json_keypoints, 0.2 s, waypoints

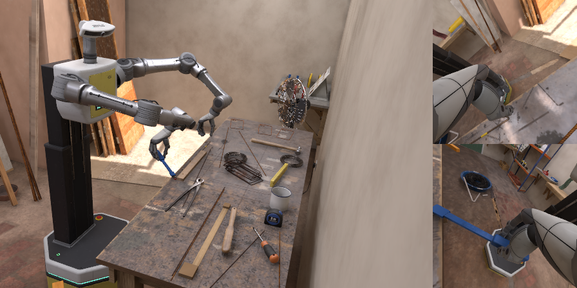R 437 34 29, 11 -3 -99, -70 -71 -6, 18, tips 16 32 133, 27 66 138, 8 67 138, -12 68 131. L 551 441 37, 17 -1 -99, 98 -3 17, 32, tips 15 -27 134, 25 -74 136, 7 -75 135, -11 -75 131. Base. Camera 1162 -1475 865, -25 88 -41, 95 31 9
{"right": {"points": [424.0, 37.1, 148.6, 450.7, 47.2, 30.5, 424.0, 20.1, 28.3], "thumb": [15.7, 32.5, 133.3], "index": [27.1, 66.3, 137.6], "middle": [7.7, 67.3, 138.2], "ring": [-11.9, 68.2, 130.7]}, "left": {"points": [530.5, 441.8, 155.4, 576.2, 440.1, 41.5, 525.4, 441.9, 32.8], "thumb": [14.7, -26.7, 134.0], "index": [25.0, -74.5, 135.6], "middle": [6.8, -74.6, 135.2], "ring": [-11.0, -75.2, 130.9]}, "base": [0.0, 0.0, 0.000]}

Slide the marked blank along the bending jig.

{"right": {"points": [422.8, 35.6, 159.5, 444.4, 40.8, 41.0, 428.6, 24.4, 39.6], "thumb": [17.7, 56.0, 124.8], "index": [23.0, 48.5, 131.6], "middle": [6.7, 57.8, 134.8], "ring": [-12.0, 66.2, 130.3]}, "left": {"points": [529.8, 439.1, 143.5, 575.4, 437.3, 29.6, 524.6, 439.1, 20.9], "thumb": [14.8, -27.2, 134.0], "index": [25.0, -73.8, 135.6], "middle": [6.8, -74.0, 135.2], "ring": [-11.0, -74.6, 130.9]}, "base": [0.2, 0.2, 0.000]}
